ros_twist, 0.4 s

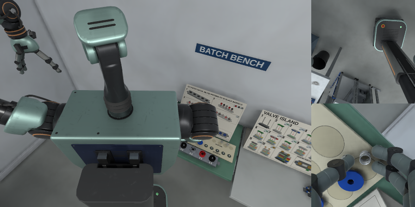R 513 -196 828, 1 0 -100, 96 30 0, 21, tips 0 -20 146, 12 19 146, -12 19 147. L 339 393 1446, 0 0 -100, 0 -100 0, 126, tips 0 75 145, 12 -74 147, -12 -74 147. Base. Camera -235 -92 1882, 66 0 -75, 0 -100 1

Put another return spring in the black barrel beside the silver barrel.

right_twist: {linear: {x: 0.000, y: 0.000, z: 0.000}, angular: {x: 0.00, y: 0.00, z: 0.00}}
right_gripper: {position: 0.008}
right_thumb: {thumb_x: 0.000, thumb_y: 0.021, thumb_z: 0.000}
right_index: {index_x: 0.000, index_y: -0.015, index_z: 0.002}
right_middle: {middle_x: 0.000, middle_y: -0.021, middle_z: 0.000}
left_twist: {linear: {x: 0.000, y: 0.000, z: 0.000}, angular: {x: 0.00, y: 0.00, z: 0.00}}
left_gripper: {position: 0.126}
left_thumb: {thumb_x: 0.000, thumb_y: 0.000, thumb_z: 0.000}
left_index: {index_x: 0.000, index_y: 0.000, index_z: 0.000}
left_middle: {middle_x: 0.000, middle_y: 0.000, middle_z: 0.000}
cmd_vel: {linear: {x: 0.000, y: 0.000}, angular: {z: 0.000}}
